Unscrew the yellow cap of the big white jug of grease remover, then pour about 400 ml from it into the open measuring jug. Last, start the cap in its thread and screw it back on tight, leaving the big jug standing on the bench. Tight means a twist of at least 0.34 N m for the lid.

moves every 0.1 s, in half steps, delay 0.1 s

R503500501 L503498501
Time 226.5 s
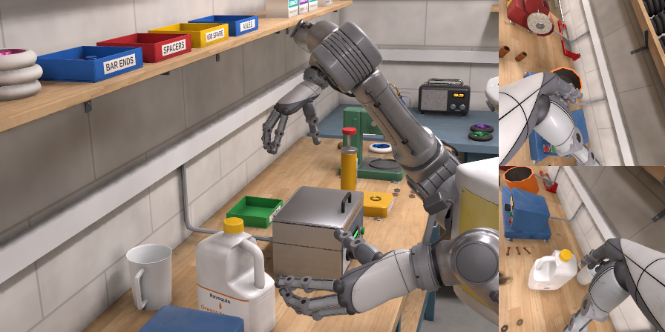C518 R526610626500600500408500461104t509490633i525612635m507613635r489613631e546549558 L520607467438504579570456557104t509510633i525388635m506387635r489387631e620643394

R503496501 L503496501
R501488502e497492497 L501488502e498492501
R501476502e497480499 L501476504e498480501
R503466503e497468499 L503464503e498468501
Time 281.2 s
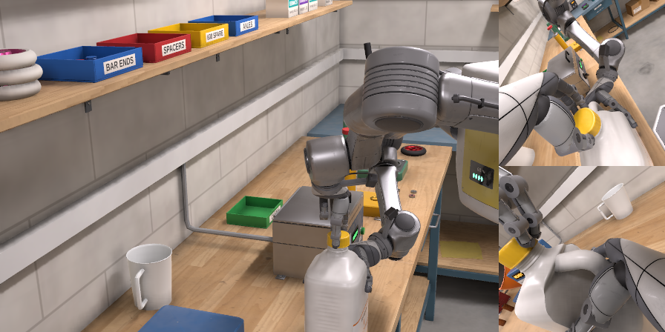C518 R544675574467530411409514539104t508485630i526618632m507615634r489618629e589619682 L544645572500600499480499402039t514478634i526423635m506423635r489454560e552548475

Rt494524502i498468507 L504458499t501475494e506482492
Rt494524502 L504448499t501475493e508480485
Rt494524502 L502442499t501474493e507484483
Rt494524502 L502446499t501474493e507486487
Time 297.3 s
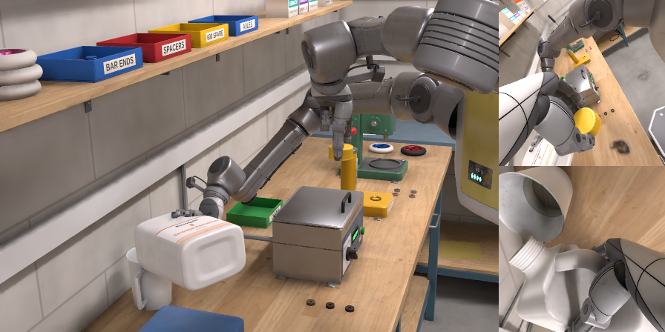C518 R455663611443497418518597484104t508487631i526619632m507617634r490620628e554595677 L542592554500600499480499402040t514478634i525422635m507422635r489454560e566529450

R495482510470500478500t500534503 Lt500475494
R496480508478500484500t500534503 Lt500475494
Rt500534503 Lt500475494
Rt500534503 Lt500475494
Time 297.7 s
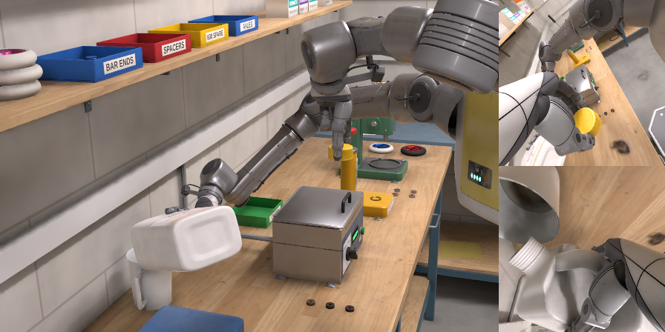C518 R454661612442491419532589467104t508487631i526620632m507617634r490620628e552599675 L542592554500600499480499402040t514478634i525422635m507422635r489454560e566529450

Rt500534503 Lt500475494
Rt500534503 Lt500475494
Rt500534503 Lt500475494
R507502496508500506500t500534503 Lt500475494m500511496
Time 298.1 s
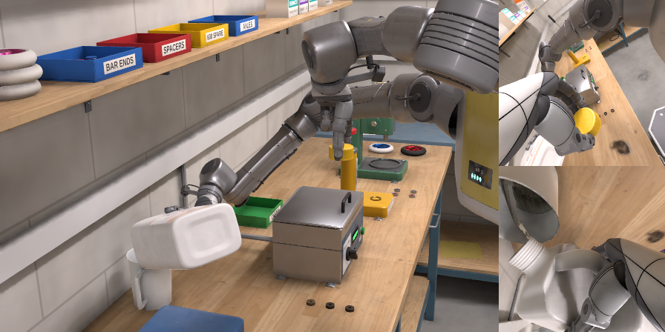C518 R454661612442490419532588466104t508487631i526619632m507617634r490620628e552599675 L542592554500600499480499402040t514478634i525422635m507422635r489454560e566529450

R510510491519500515500t500534503 Lt500475494
R514506490525500521500t500534503 Lt500475494
R514496490526500523500t500534503 Lt500475494
R510490493518500517500t500534503 Lt500475494
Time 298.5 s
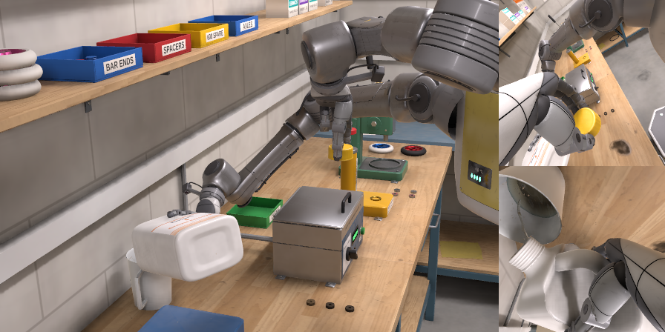C518 R455663611443495418524595478104t508487631i526619632m507617634r490620628e553597676 L542592554501600499480499402040t514478634i525422635m507423635r489454560e566529450

Rt500534503 Lt500475494
R503494497500500500500t500534503 Lt500475494
Rt500534503 Lt500475494
Rt500534503 Lt500475494
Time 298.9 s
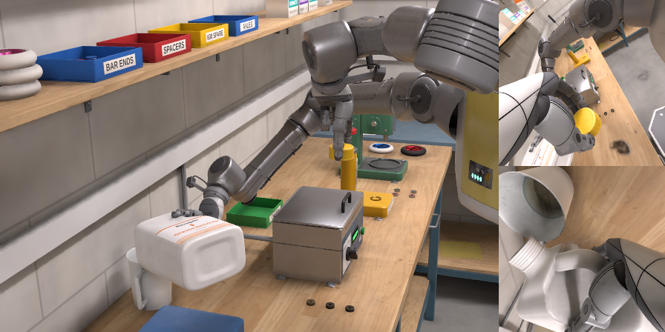C518 R455663610443497418516598486104t508487631i526619632m507617634r490620628e554595677 L542592554500600499480499402040t514478634i525422635m507423635r489454560e566529450

Rt500534503 Lt500475494
Rt500534503 Lt500475494
Rt500534503 Lt500475494
Rt500534503 Lt500475494
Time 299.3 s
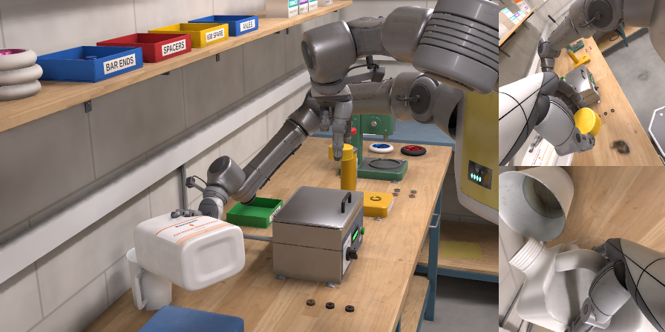C518 R455663610443498418516598486104t508487631i526619632m507617634r490620628e554595677 L542592554500600499480499402040t514478634i525422635m507423635r489454560e566529450

Rt500534503 Lt500475494
R504496499t500534503 Lt500475494
Rt500534503 Lt500475494
R504494499500500500500t500534503 Lt500475494
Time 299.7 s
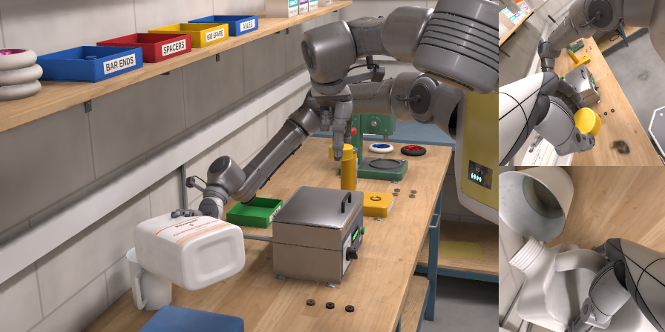C518 R455663610443498418517598486104t508487631i526619632m507617634r490620628e554595677 L542592554500600499480499402040t514478634i525422635m507423635r489454560e566529450

Rt500534503 Lt500475494
Rt500534503 Lt500475494
Rt500534503 Lt500475494
Rt500534503 Lt499475494
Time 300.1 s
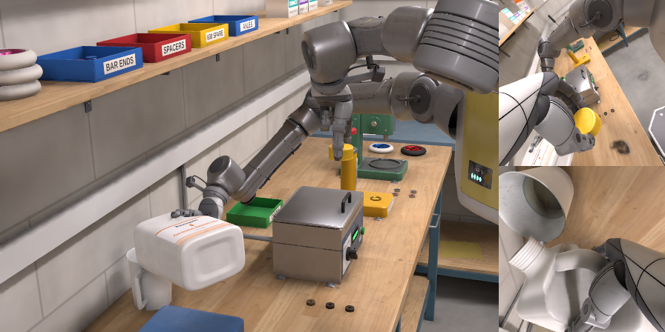C518 R455663610443498418517598486104t508487631i526619632m507617634r490620628e554595677 L542592554500600499480499402040t514478634i525422635m507423635r489454560e566529450

Rt500534503 Lt499475494
Rt500534503 Lt499475494
Rt500534503 Lt499475494
Rt500534503 Lt499475494
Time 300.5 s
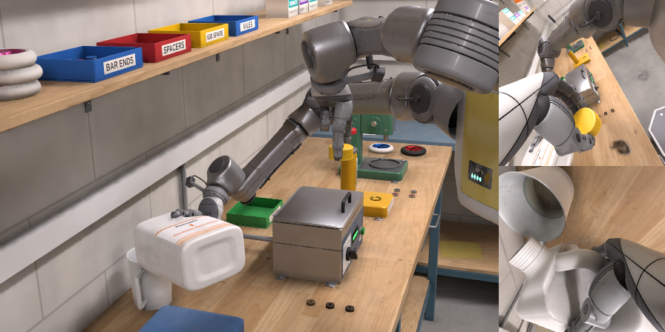C518 R455663610443498418516598486104t508487631i526619632m507617634r490620628e554595677 L542592554500600499480499402040t514478634i525422635m507423635r489454560e566529450

Rt500534503 Lt499475494
Rt500534503 Lt499475494
Rt500534503 Lt499475494
Rt500534503 Lt499475494
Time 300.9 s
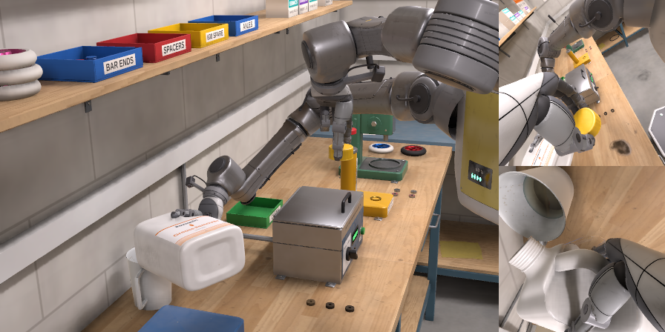C518 R455663610443498418516598486104t508487631i526619632m507617634r490620628e554595677 L542592554500600499480499402040t514478634i525423635m507423635r489454560e566529450

Rt500534503 Lt499475494
Rt500534503 Lt499475494
Rt500534503 Lt499475494
Rt500534503 Lt499475494
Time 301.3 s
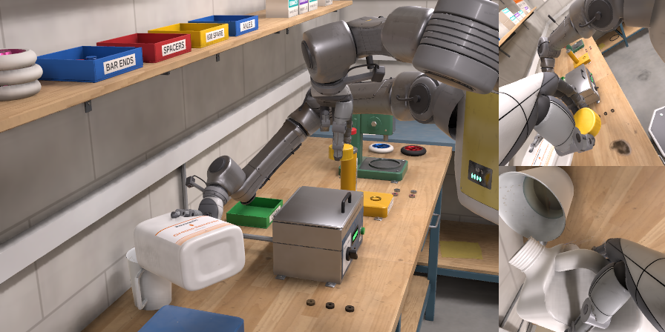C518 R455663610443498418517598486104t508487631i526619632m507617634r490620628e554595677 L542592554500600499480499402040t514478634i525423635m507423635r489454560e566529450

Rt500534503 Lt499475494
Rt500534503 Lt499475494
Rt500534503 Lt499475494
Rt500534503 Lt499475494
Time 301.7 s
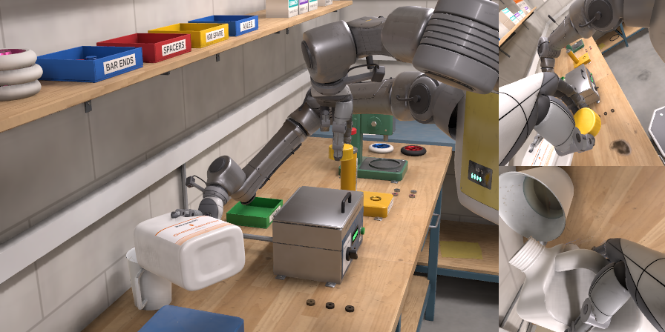C518 R455663610443498418517598486104t508487631i526619632m507617634r490620628e554595677 L542592554500600499480499402040t514478634i525423635m507423635r489454560e566529450

Rt500534503 Lt499475494
R506494498503500503500t500534503 Lt499475494
R506492498509500508500t500534503 Lt499475494
R506490498517500514500t500534503 Lt499475494
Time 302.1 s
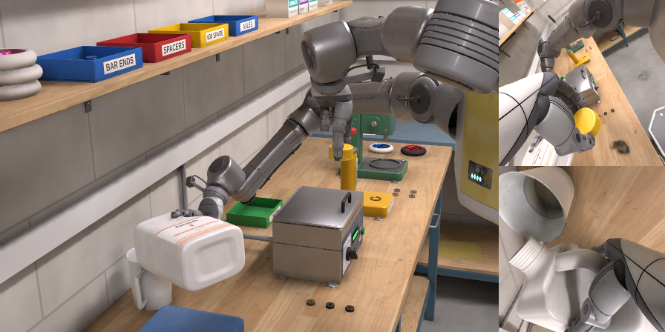C518 R455663610443499418516598488104t508487631i526619632m507617634r490620628e554594677 L542592554500600499480499402040t514478634i525423635m507423635r489454560e566529450

R507488496522500518500t500534503 Lt499475494
R507486496525500521500t500534503 Lt499475494
R505486496525500521500t500534503 Lt499475494
R504488499525500521500t500534503 Lt499475494
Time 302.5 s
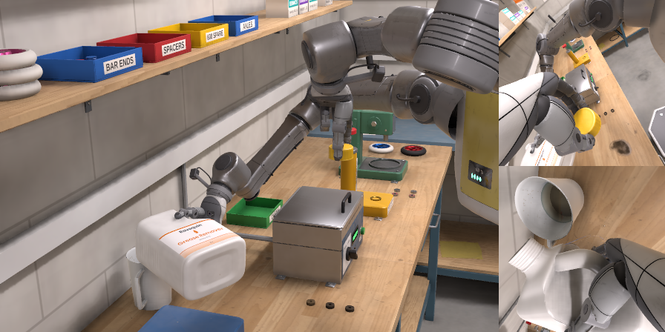C518 R456662610443505418503600504104t508487631i526619632m507617634r490620628e556590679 L542592554500600499480499402040t514478634i525423635m507423635r489454560e566529450

R504490501525500521500t500534503 Lt499475494
R503490503525500521500t500534503 Lt499475494
R501490504525500521500t500534503 Lt499475494
R514492498525498521500t500534503 Lt499475494
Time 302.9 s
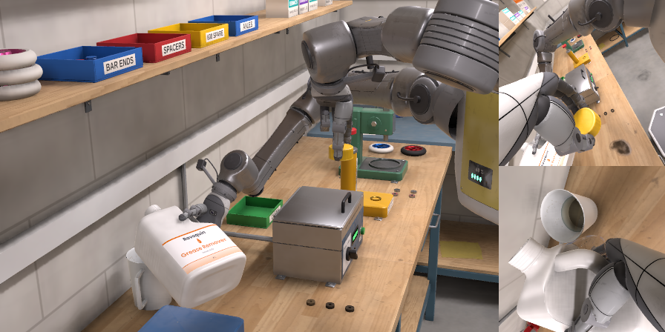C518 R456661610442511419488597522104t508487631i526619632m507617634r490620628e556586679 L542592554500600499480499402040t514478634i525423635m507423635r489454560e566529450

R532490490524494522500t500534503 Lt499475494
R558490478520490523500t500534503 Lt499475494
R580490469515488522500t500534503e530504516 Lt499475494
R593490461513486521500t500534503e532510515 Lt499475494m500510497
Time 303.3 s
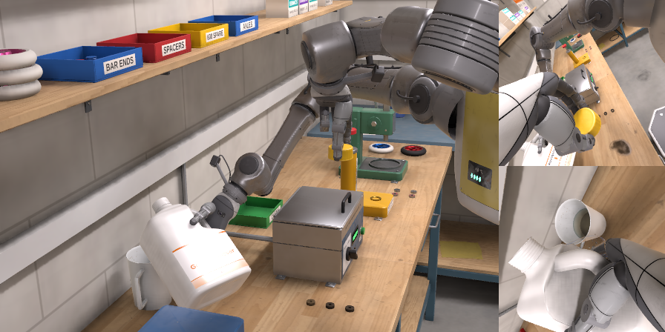C518 R460660609442517421471587540104t508487631i526619632m507617634r490620628e557581680 L542592554501600499480499402040t514478634i525423635m507423635r489454560e566529450

R596490458513484521500t500534503 Lt499475494
R592490459513484523500t500534503 Lt499475494
R592494459513484523500t500534503 Lt499475494
R592494459513484521500t500534503 Lt499475494
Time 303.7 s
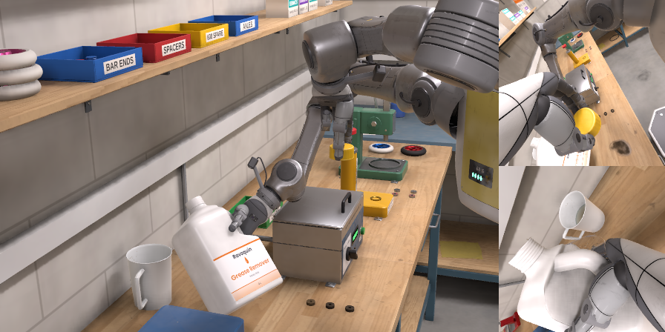C518 R479659602447518417452574547104t508487631i525619632m507617634r490620628e563580683 L542592554500600499480499402040t514478634i525422635m507423635r489454560e566529450

R594496458513484521500t500534503 Lt499475494
R594500458513484523500t500534503 Lt499475494
R596504460513486523500t500534503 Lt499475494
R594506460513486523500t500534503 Lt499475494
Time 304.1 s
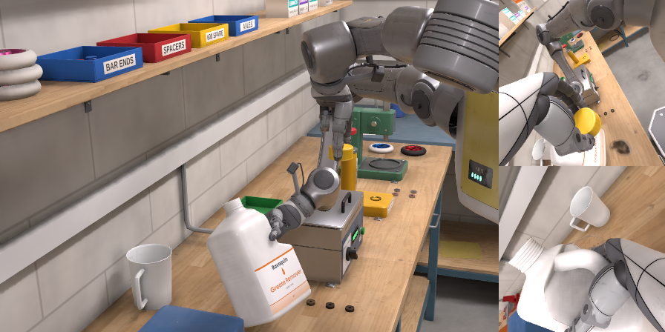C518 R501659592454520414433556549104t508487631i525619632m507617634r490620628e567584684 L542592554501600499480499402040t514478634i525422635m507423635r489454560e566529450

R592506459513484521500t500534503 Lt499475494
R592506459513484521500t500534503 Lt499475494
R593506461513484523500t500534503 Lt499475494
R594508460513484523500t500534503 L506512505t499475494
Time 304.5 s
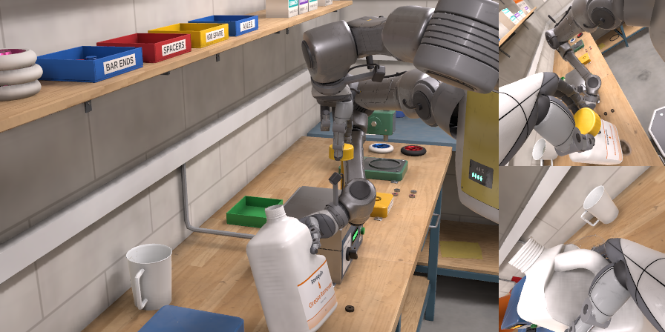C518 R521661584459523412420538547104t508487631i525619632m507617634r489620628e573596685 L542592554500600499480499402040t514478634i525422635m507423635r489454560e566529450

R593510461513484523500t500534503 L507532515t499475494
R580516467510488520500t500534503 L506556527t499475494
R563524474509490514500t500534503 L508576539503500501500t499475494e473524542
R539530484505492509500t500534503 L510590545t500472492i499515496m499512496e471526549
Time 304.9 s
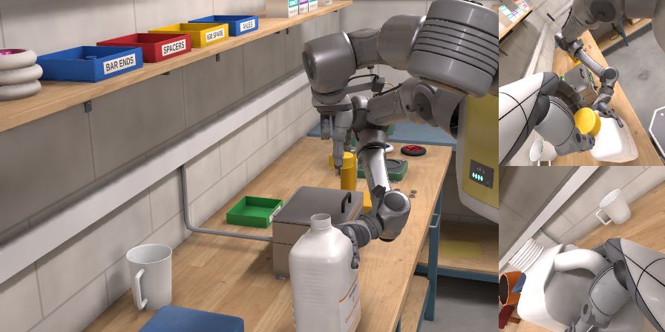C518 R540664576464526410411519541104t508487631i525619632m506616634r489620628e581610684 L543599558501600499480499402040t514478634i525422635m507423635r489454560e563532453

R517532493t500534503 L510592545t500468491i498517496m499514496e470530553
R504528499500498500500t500534503 L508582539t501465489i498518495m499515495e474530550
R502522499t500534503 L508570533t501465489e479524546
R502514499t500534503 L508552525t501465489i498519495m500515495e485518538
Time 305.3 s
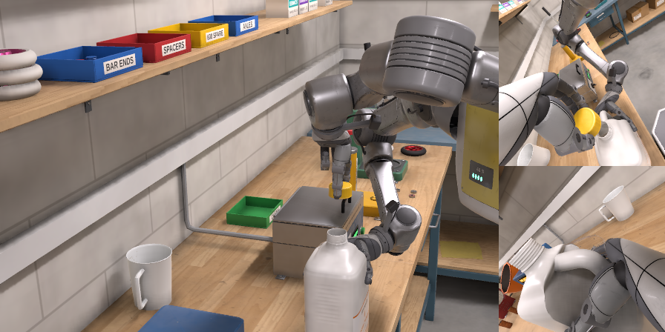C518 R544671574466527410409514539104t508487631i525619632m506616634r489620628e584617682 L544618567501600500480500402039t514478634i526423635m507423635r489454560e558537464

R504510499t500534503 L507536517t501465489e490514528
R504506499t500534503 L507520508t501466489i497518495e493512517
R504504499t500534503 L505508503t500474493i497514496m500511496e496506508
Rt500534503 Lt499475494i498513497m499510497e498504501
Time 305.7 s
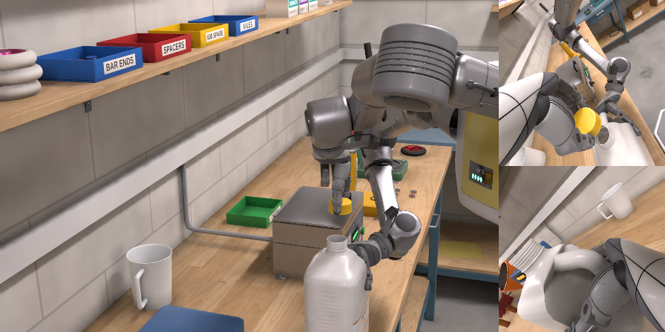C518 R544674574466527410409515538104t508487631i525619632m506616634r489620628e585618681 L544627572500600500480500402039t514478634i526423635m507423635r489454560e555540470

Rt500534503 Lt499475494
Rt500534503 Lt500475494
Rt500534503 Lt500475494
Rt500534503 Lt500475494
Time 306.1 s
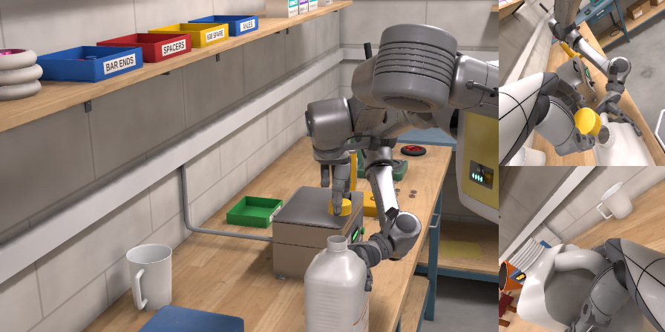C518 R545675574466527410409515538104t508487631i525619632m507616634r489620628e585618681 L544627572500600500480500402040t514478634i526423635m506423635r489454560e555540470

Rt500534503 Lt500475494
Rt500534503 Lt500475494
Rt500534503 L501498497t500475494
Rt500534503 Lt500475494
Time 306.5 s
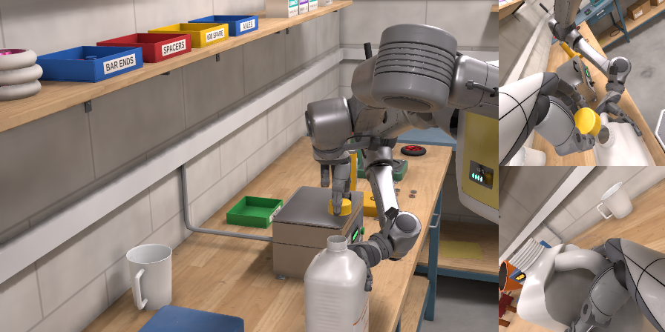C518 R545675574466527410409515538104t508487631i525619632m507616634r489620628e585618681 L544627572500600500480500402040t514478634i526423635m506423635r489454560e555540470

Rt500534503 Lt500475494
Rt500534503 Lt500475494
Rt500534503 Lt500475494
Rt500534503 L504502499t500475494
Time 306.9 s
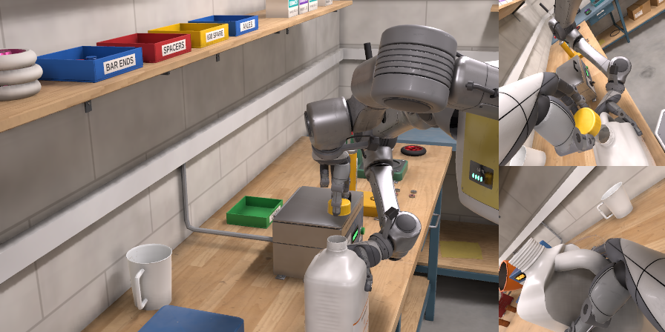C518 R545675574466527410409515538104t508487631i525619632m507616634r489620628e585618681 L544627572500600500480500402040t514478634i526423635m506423635r489454560e555540470

Rt500534503 L502512499501502502500t500475494i498514497
Rt500534503 L500524500t500475494
Rt500534503 L498538501t500475494e490522516
Rt500534503 L498548501t500475494e489526518
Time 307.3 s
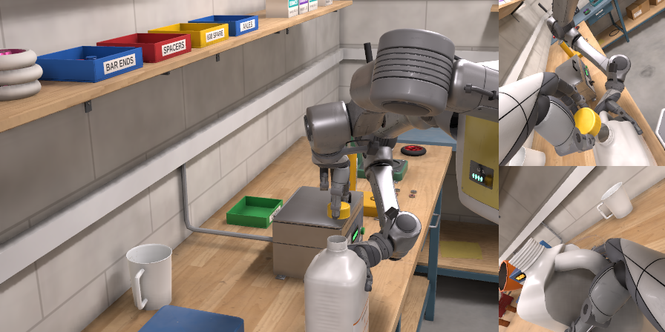C518 R545675574466527410409515538104t508487631i525619632m507616634r489620628e585618681 L544630572500600500479500402040t514478634i526423635m506423635r489454560e554542470

Rt500534503 L501552502t500475494e489530518
Rt500534503 L502548499t500475494e490526516
Rt500534503 L504536499t500475494e493518513
Rt500534503 L503522497t500475494e496512508
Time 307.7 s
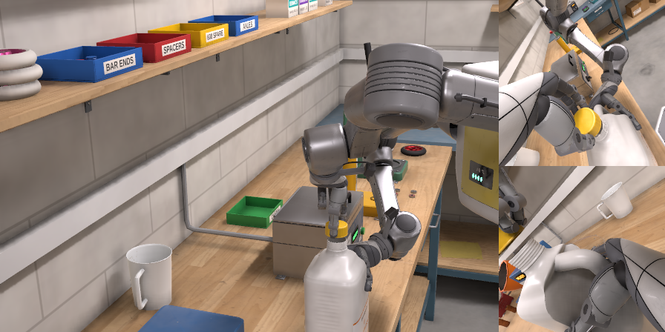C518 R545675574466527410409515538104t508487631i525619632m507616634r489620628e585618681 L543641572500600500479500402040t514478634i526423635m506423635r489454560e552547473

Rt500534503 L504516499t500475494e496514508
Rt500534503 L506516498t500472493i498515496m500512496e495514506
Rt500534503 L504516499t500469491i497517495m500514495e496512508
Rt500534503 L503514497t501465489i497519495m500516494e497510509
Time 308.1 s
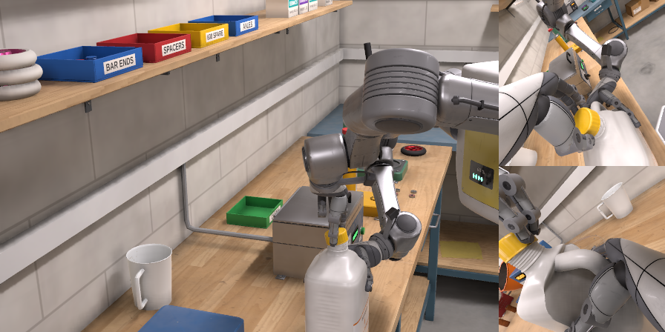C518 R545675574466527410409514538104t508487631i525619632m507616634r489620628e585618681 L543645572500600500479500402040t514478634i526423635m506422636r489454560e552549475

Rt500534503 L502508499t500470492i497517496m500513496e497510505
Rt500534503 L502502499500504500500t499475494i498514497m500510497e497516497
Rt500534503 L504502499500518500500t500472492i498515496m500511496
Rt500534503 L504502499500532500500t500468491i498517496m500513496
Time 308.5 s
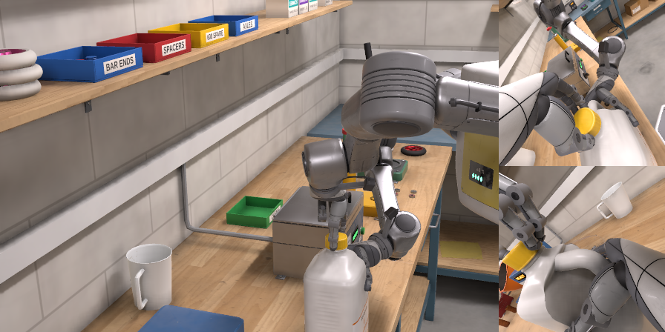C518 R544674574466527410409515538104t508487631i525619632m507616634r489620628e585618681 L543647572500600500478500402039t514478634i525423635m507423635r489454560e551550475

R501498497t500534503 L502502499500538500500t501465489i498519495m500515495
Rt500534503 L502502499500544500500t501465489
Rt500534503 L504502501500552500500t501465489e492566521
Rt500534503 L504502501500560500500t501465489
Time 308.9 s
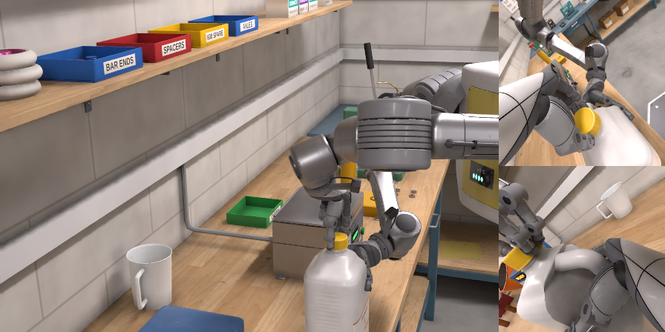C518 R544674574466527410409515539104t508487631i525619632m507616634r489620628e585618681 L543647572499600500453500412039t514478634i526423635m507423635r489454560e550565472

Rt500534503 L504502501500566500500t501465489
Rt500534503 L504502501499570498500t501465489e496538562
Rt500534503 L507502502499570498500t501465489
Rt500534503 L507502502498566501500t501465489
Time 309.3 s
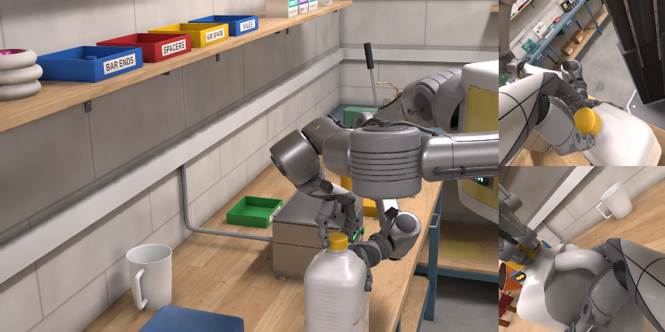C518 R544674573466527410409515539104t508487631i525619632m507616634r489620628e585618681 L543647572500600501419500442039t514478634i526423635m507423635r489454560e549575481

Rt500534503 L506502500498556501500t501465489e502498566
Rt500534503 L504502501500542500500t501465489e503476556
Rt500534503 L504502499500524500500t501465489
Rt500534503 L504502499t501465489
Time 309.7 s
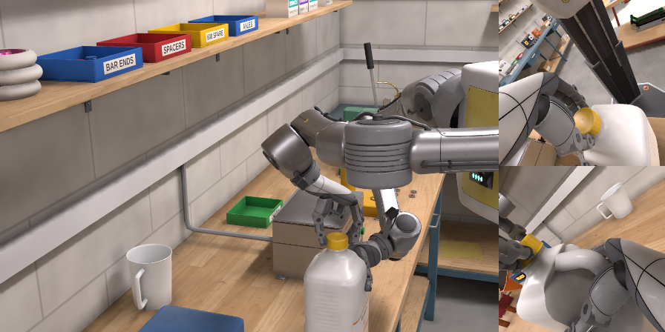C518 R544674574466527410409515539104t508487631i525619632m507616634r489620628e585618681 L543647573500600501402500479039t514478634i526423635m507423635r489454560e549575493

Rt500534503 Lt501465489
Rt500534503 Lt501465489
Rt500534503 Lt500476494i498513497m500510497
Rt500534503 Lt500494499i499503499m500502499
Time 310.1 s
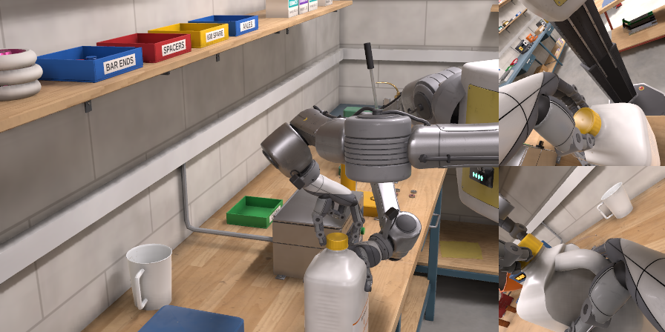C518 R544675574466527410409515539104t508487631i525619632m507616634r489620628e585618681 L543647573500600501402500482039t514478634i526423635m507423635r489454560e549574494

Rt500534503 Lt500501500i500499500m500499500
Rt500534503
Rt500534503 Li500499500m500499500
Rt500534503 Lt500500499i500499500
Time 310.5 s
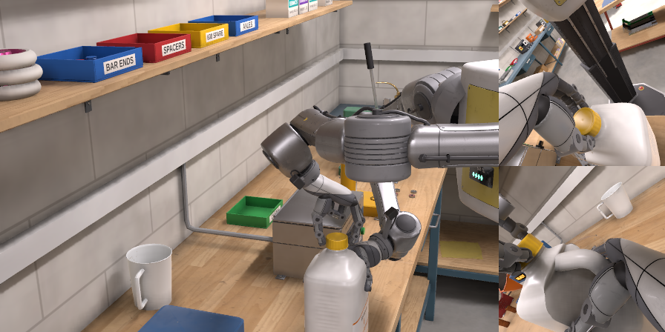C518 R544675574466527410409515539104t508487631i525619632m507616634r489620628e585618681 L543647573500600501402500482042t514480634i526421635m507422635r489454560e549574495

Rt500534503 Lt500503500i500496500m500496500
Rt500534503 Lt499506500i500492500m500493500r500502504
Rt500534503r500494502 Lt499506500i499494500r500501506
Rt500534503m499482502 Lt500503500m500496500r500501507
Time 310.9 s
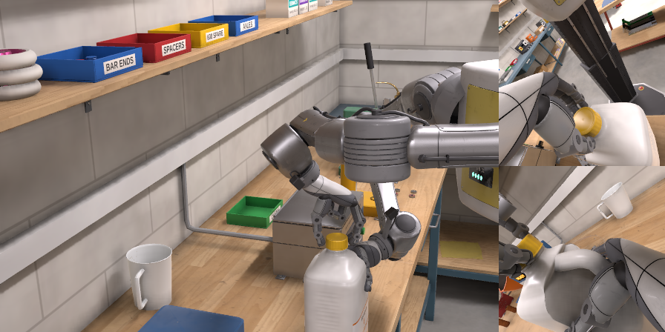C518 R544675574466527410409515538104t508487631i525619632m507616634r489620628e585618681 L543647573500600501402500483050t513483634i526417635m507418635r489454561e549574495

Rt500534503 Lr500501506
Rt500534503 Lt500499500r500501505
Rt500534503
Rt500534503 Le501520502
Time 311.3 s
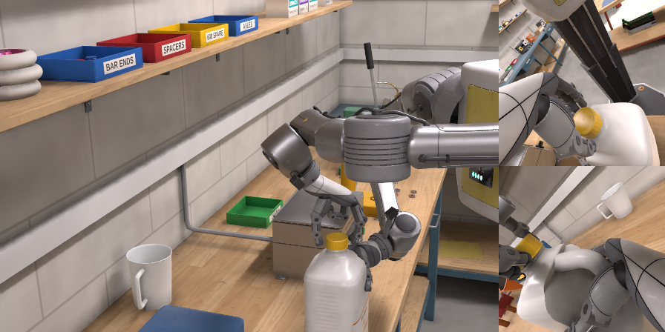C518 R544675574466527410409515538104t508487631i525619632m507616635r490620628e585618681 L544647573500600501402500483056t513486634i525414635m507414635r489456568e549574495

Rt500534503e491500499 Lr500501501e501540497
Rt500534503 L503500497500494500500e501544491
Rt500534503 L503498495500474500500
Rt500534503 L502496493500452500500
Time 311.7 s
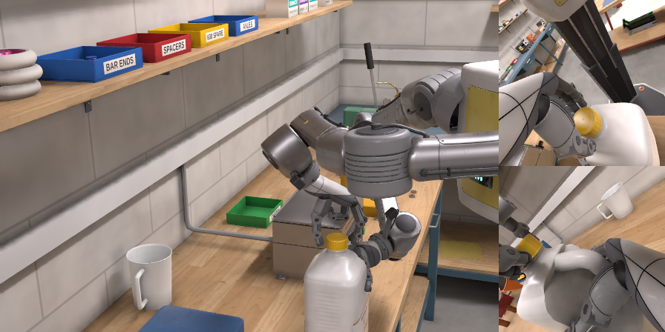C518 R544675574466527410409515538104t508487631i525619632m507616635r490620628e584618681 L544647573501600501402501481056t513485634i525414635m507414635r489457571e549580493

Rt500534503 L504498492500436500500
Rt500534503 L505496494501428502500e501484429
Rt500534503 L503496497501424502500
Rt500534503 L504498499502422499500
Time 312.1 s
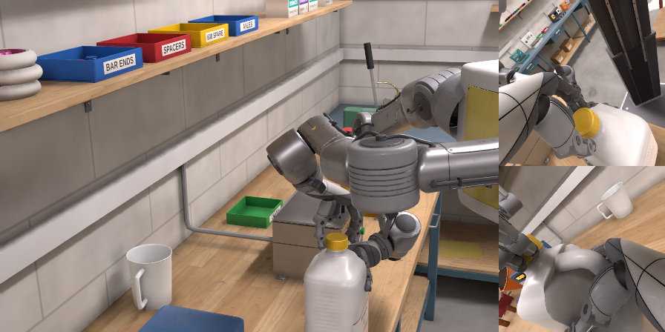C518 R544675574466527410409515538104t508487631i525619632m507616635r490620628e584618681 L543647572500600500419500441056t513485634i525414635m507414635r489457571e549579479

Rt500534503 L504498499502422499500e505448450
Rt500534503 L504500499501424502500
Rt500534503 L502498499501428502500
Rt500534503 L506498498503432501500e507474475
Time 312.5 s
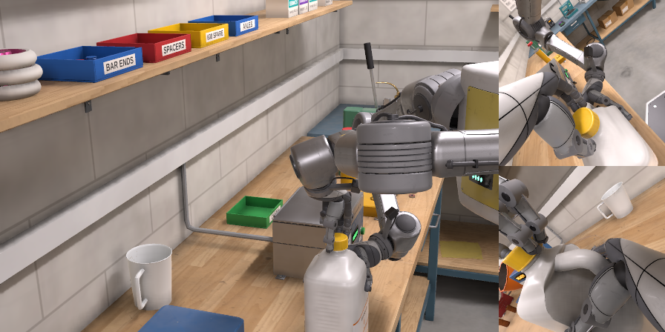C518 R544675574466527410409515538104t508487631i525619632m507616635r490620628e584618681 L543647572499600499464499407056t513485634i525414635m507414635r489457571e550568469

Rt500534503 L508498498502430499500e505550456
Rt500534503e497498499 L508500498503426501500e507600454
Rt500534503 L502498499503424503500e507600475
Rt500534503 L502498499503422503500e505582496
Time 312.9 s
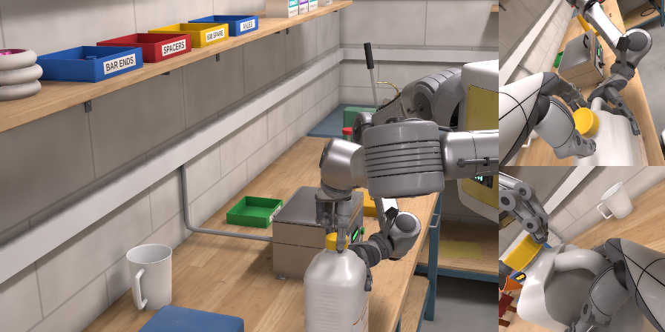C518 R544674574466527410409515538104t508487631i525619632m506616635r490620628e584618681 L544647572500600499509499400056t513485634i525414635m507414635r489457571e551573462

Rt500534503 L503498503501422502500
Rt500534503 L503500503501422502500
Rt500534503 L503500501501424502500
Rt501534503 L502498499499426503500e495534558
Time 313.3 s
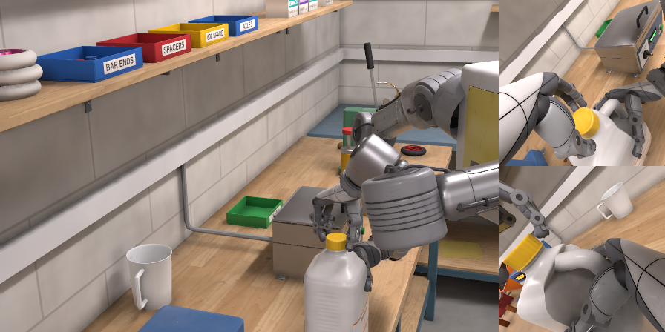C518 R544675574466527410409515538104t508487631i525619632m507616635r490620628e584618681 L544647572500600500567500426056t513485634i525414635m507414635r489457571e552589464

Rt501534503r499494502 L504498499498434501500
Rt501534503 L504498499498446501500
Rt501534503 L504500499497466503500
Rt501534503
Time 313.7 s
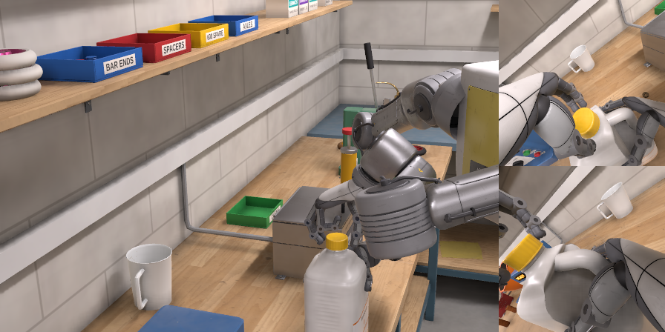C518 R544675574466527410409515538104t508487631i525619632m507616635r489620628e584618681 L544647572501600501594500465056t513485634i525414635m507414635r489457571e552595474

Rt501534503 L501500497498498501500
Rt501534503
Rt501534503 Lt500499500i500501500
Rt501534503 L504498499t501495500i500504500m499504500
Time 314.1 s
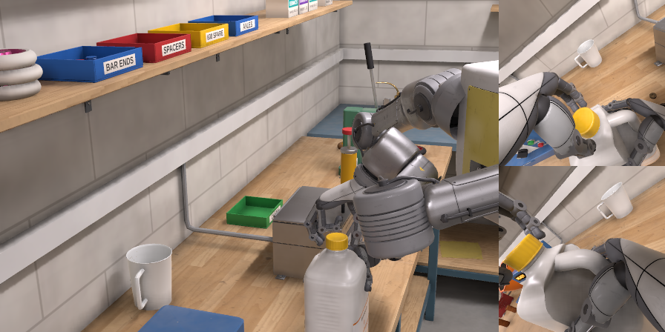C518 R544675574466527410409515538104t508487631i525619632m507616635r489620628e584618681 L543647572500600500596500471056t513485634i525414635m507414635r489457571e552596476

Rt501534503 Lt501492500i500508500m499507500
Rt501534503 Lt502490500i500510500m500510500
Rt501534503 Lt502490500i500511500m500511500
Rt501534503 Lt500498500i500501500m501500500
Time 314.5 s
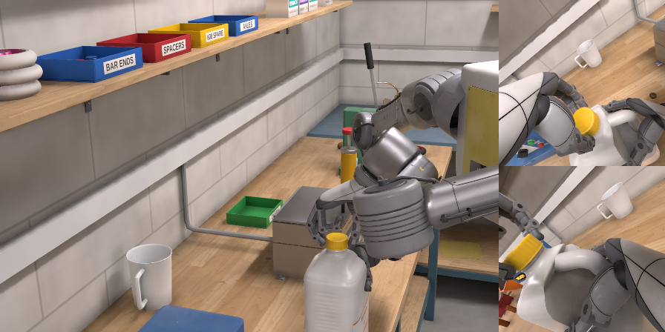C518 R544675574466527410409515538104t508487631i525619632m507616635r489620628e584618681 L543647572500600499596500471043t514479634i526420635m507420635r489457571e552596476

Rt501534502m499482501 L504498499t501484497i499506498m500505498r500499498
Rt501534502 Lt503471492i498512497m499511496r500500497
Rt500534503 L504498499500502500500t503466489i498517496m499515495r500500497
Rt500534503 L504500499500518500500t503467490r500500497
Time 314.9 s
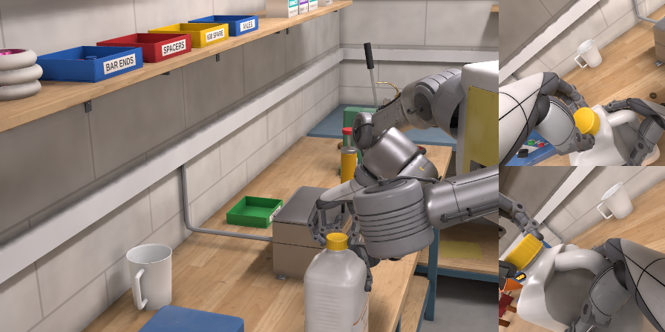C518 R544675574466527410409514538104t509487631i525619632m506616634r489620628e584618681 L543647572500600499596500471041t514478634i526421635m507421635r489456570e552596476

Rt500534503 L504500499500540500500t503466489i498520495m500518494r500500497
Rt500534503 L504500499500560500500t503466489r500500497e501472449
Rt500534503 L502502499502570499500t503466489r500499497
Rt500534503 L502500499502574499500t503466488r500499497
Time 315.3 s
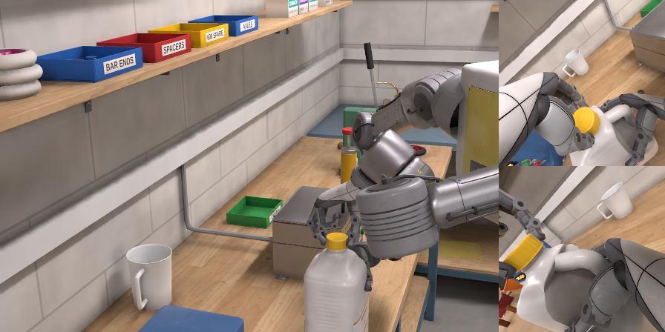C518 R544674574466527410409515538104t508487631i525619632m506616634r489620628e584618681 L544647572500600499588500452039t514476634i526421635m507421635r489457566e552593470

Rt500534503 L504500499502576499500t503465488r500499497e502450460
Rt500534503 L504502499502576499500t503465488r500499497
Rt500534503 L504502499500576500500t503465488
Rt500535503 L504502499499574498500t503465488r500499499
